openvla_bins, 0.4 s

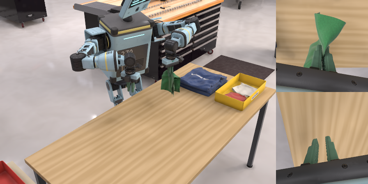R -45 -14 1791, 2 86 51, 88 23 -41, 18. L 217 -117 1910, 3 86 50, -83 30 -47, 5. Base. Camera 1138, -2 -86 -51

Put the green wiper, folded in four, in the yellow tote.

128 128 128 128 128 128 42 128 128 128 128 128 128 13 117 178 121
